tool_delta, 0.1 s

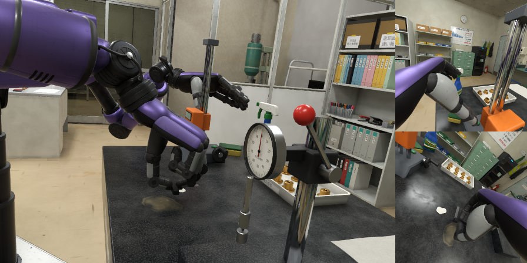R -24 322 696, 2 100 -1, 99 -1 14, 0, tips 29 60 195, 33 94 197, 11 79 110, -18 74 98, -39 73 89. L 118 172 1169, 48 62 -62, -88 37 -31, 168, tips 26 18 216, 37 -182 218, 7 -183 219, -22 -184 213, -49 -181 180. Camera 360, 2 23 97, 99 -10 0

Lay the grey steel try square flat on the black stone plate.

R499506512497502488500t503517494i503483491m500500500r500501499l501499500 L500500500500500500500
